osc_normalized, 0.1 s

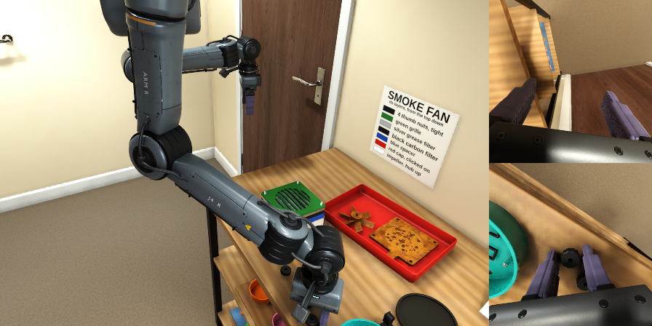R 281 -432 815, 0 0 -100, -88 47 -1, 36. L 240 314 991, 0 0 -100, 0 100 0, 94. Base. Camera 89 -836 1482, 10 84 -54, 99 -12 0

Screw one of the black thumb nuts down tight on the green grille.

[0.000, 0.000, 0.000, 0.000, 0.000, 0.000, 1.00, 0.000, 0.000, 0.000, 0.000, 0.000, 0.000, -1.00, 0.000, 0.000, 0.000]
